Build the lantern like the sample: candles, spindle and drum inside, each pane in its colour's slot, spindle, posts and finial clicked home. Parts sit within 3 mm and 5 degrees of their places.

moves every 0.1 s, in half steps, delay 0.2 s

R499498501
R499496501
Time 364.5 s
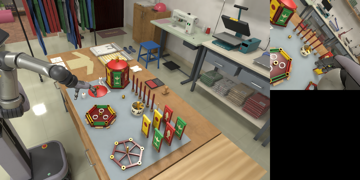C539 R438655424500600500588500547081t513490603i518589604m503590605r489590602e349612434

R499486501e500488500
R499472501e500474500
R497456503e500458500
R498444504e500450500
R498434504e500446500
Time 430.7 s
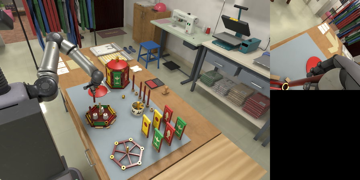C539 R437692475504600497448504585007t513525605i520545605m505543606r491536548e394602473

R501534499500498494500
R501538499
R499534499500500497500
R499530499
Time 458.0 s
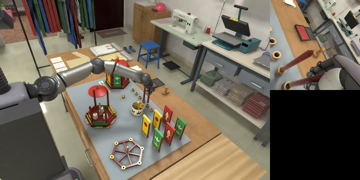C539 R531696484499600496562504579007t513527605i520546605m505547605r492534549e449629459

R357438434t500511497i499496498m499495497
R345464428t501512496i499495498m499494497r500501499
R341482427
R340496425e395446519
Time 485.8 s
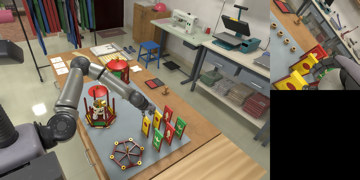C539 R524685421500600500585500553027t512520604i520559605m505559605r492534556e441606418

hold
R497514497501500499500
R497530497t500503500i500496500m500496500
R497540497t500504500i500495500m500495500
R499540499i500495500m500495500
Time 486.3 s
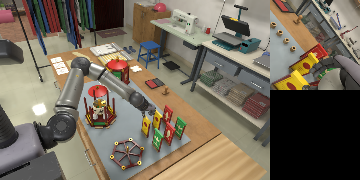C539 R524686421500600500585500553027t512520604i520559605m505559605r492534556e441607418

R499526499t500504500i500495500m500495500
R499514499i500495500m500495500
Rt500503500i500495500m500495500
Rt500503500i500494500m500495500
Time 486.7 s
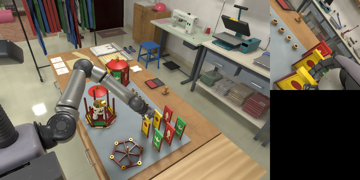C539 R524692421500600500585499553018t513524604i520554605m505554605r492534556e443610419

Rt500503500i500494500m500495500
Rt500499500i500494500m500495500
Rt500502499i500498499m500499499
Rt501507498i499498498m500499498r500500498
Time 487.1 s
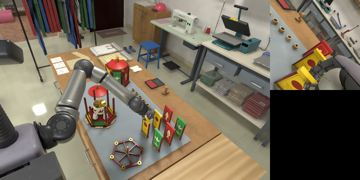C539 R524693421500600500585499553010t513526604i520548606m505548606r492534556e443611420

Rt501513496i499497498m500498498
Rt501513496i499496498m499496498r500500497
R499490499t501511497i499494498
R499478499r500500498
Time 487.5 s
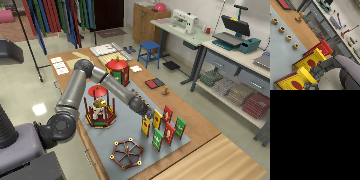C539 R524693421500600500585499553009t513526604i520547605m506548605r492534555e443611420

R499458499m500495498r500500498
R496436498500498500500i498494498r500500498
R486408502500488500500
R472386505500476500500r500500498
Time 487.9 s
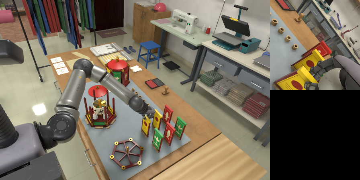C539 R524690421500600500585499553008t513527604i521547605m505548605r492534552e443609419

R452382510500456500500
R436390513500440500500
R426410517500428500500r500501498
R422428518500424500500
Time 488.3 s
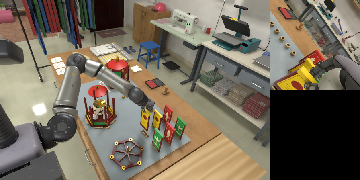C539 R521674422501600500578499562008t513527604i520547605m505548605r492534550e437601415

R420442520500422500500
R419452518500422500500
R419458518500422500500r500501499
R419462518501422501500
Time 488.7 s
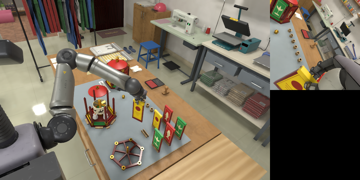C539 R509662425501600501547499588008t513527604i520547605m505547605r492535548e431593410

R420464520501422501500
R420466520501422501500
R420466520500422500500
R419466518500422500500
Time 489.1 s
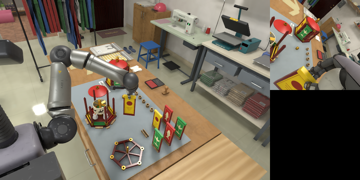C539 R496655428500600501506499600008t513527604i520547605m505547605r492536547e428588405

R419464518500422500500
R419464518499420501500
R420464520499422501500
R420466520499422501500
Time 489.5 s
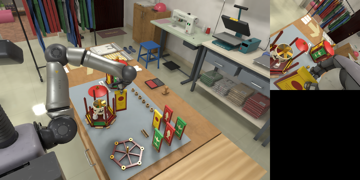C539 R483650432500600501463499593008t513527604i520547605m505547605r492536547e425584401

R420464520501422501500
R419464518501422501500
R419464518501422501500
R419466518500422500500e495484477
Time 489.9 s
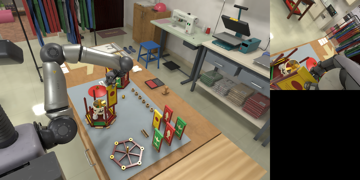C539 R471645435500600500427500568008t513527604i520547605m505547605r492536547e423583398

R420466520500422500500e501484477
R420466520500422500500e501484480
R420470517500422500500e508486482
R419474518500422500500e505492487
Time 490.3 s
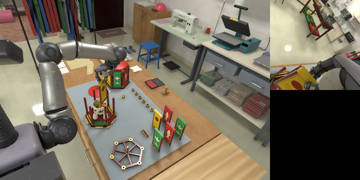C539 R458639438499600500405499531008t513527604i520547605m505547605r492536547e421581395

R419484518501422501500
R422496518501424501500
R426520517501428501500e487514518
R433542516500436500500e495514518
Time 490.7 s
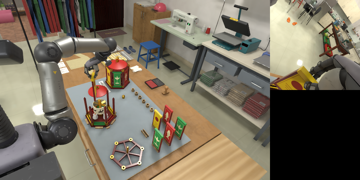C539 R445635442500600500401500488008t513527604i520547605m505547605r492536547e421579393

R450558511500452500500e501512518
R469560505500472500500
R484544501
R493524498500496500500
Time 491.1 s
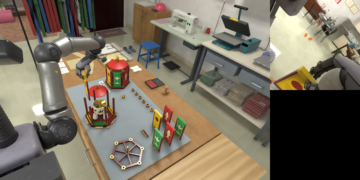C539 R434640445500600500412499452008t513527604i520547605m505547605r492536547e420581396

hold
hold
R500498497
hold
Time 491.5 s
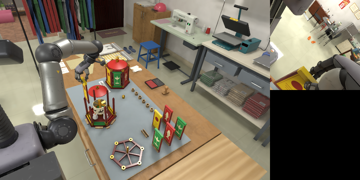C539 R433646445499600499415499448008t513527604i520547605m505547605r492536547e419583397

hold
hold
R499496496
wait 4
R500516497501498501500
R499538496
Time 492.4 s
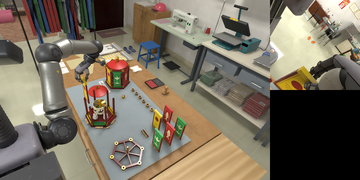C539 R433646445499600499415499448008t513527604i520547605m505547605r492536547e419582397

R499566496500498503500
R497588497
R499604499
R499614499
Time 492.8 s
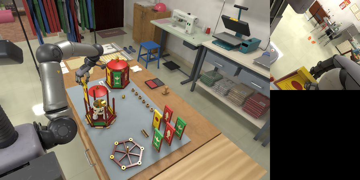C539 R433653444498600500415498447008t513527604i520547605m505547605r492536547e419583398

R500616497
R499614496
R499598496
R500578497
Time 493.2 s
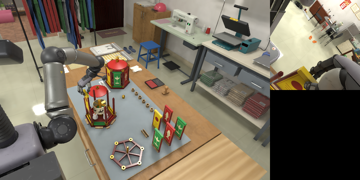C539 R433671445498600499415498447008t513527604i520547605m505547605r492536547e419590405

R499548499
R499524499
hold
hold
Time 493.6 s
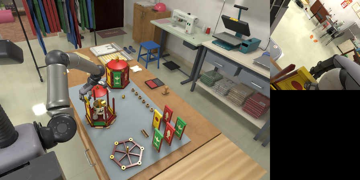C539 R433683445498600499415498447008t513527604i520547605m505547605r492536547e419596410

hold
R499498496
R499500496500498500500
R499510496t500510497m500496499e508502503
R500520497
R500528497501498501500
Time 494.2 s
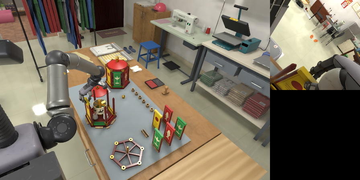C539 R433684444498600499416498446008t513527604i520547605m505548605r492536547e419596411

R500530497
R500524497
Rm499495498
hold
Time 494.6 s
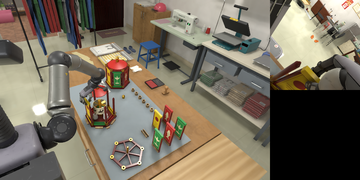C539 R433688444497600500416498446004t512529603i519546605m506547605r492536547e421598412

hold
R499490499
R499480499
R499478499
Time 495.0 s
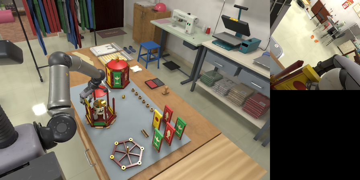C539 R433689444497600500416498445004t512530603i519546605m505546605r492536547e421599413

hold
hold
hold
Rt502508498i499495498m500495497
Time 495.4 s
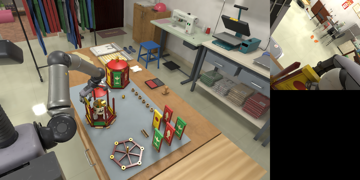C539 R433687444497600500416498445004t512529603i519546605m505546605r492536547e421597412

hold
R500500497498504504500
R503500497497508514500
R504506499497510517500
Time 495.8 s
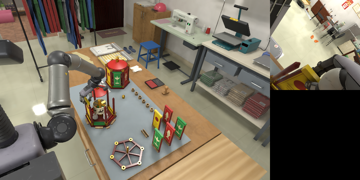C539 R433687444497600500416498445004t512529604i519545605m505546605r492536547e421597412

R504516499497508514500
R501526499
R499534499
R496530498
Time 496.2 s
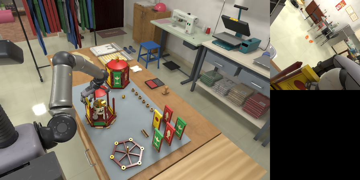C539 R433688444490599498414490450004t512529604i519545605m505546605r492536547e425599413

R499522499
hold
Rt501510497i500496499m500497499
hold
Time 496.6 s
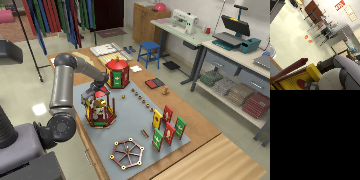C539 R433692444489599498414489450004t513529604i519545605m505545604r492536547e426601415

hold
R500492497
R500480497
R497478497
R497480497
hold
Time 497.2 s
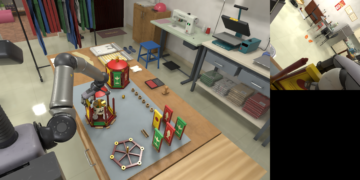C539 R433691444489599498414490450004t513529604i520545605m506545605r492536547e426601415

hold
hold
hold
R497500497507496496500
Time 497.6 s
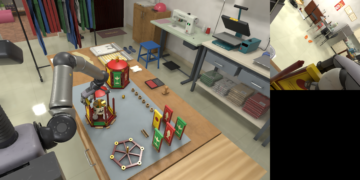C539 R433689444489599498414489450004t513529604i520545605m506546605r492536547e425600414

R496502493514492492500
R496508493514494492500
R497514494
R497520497
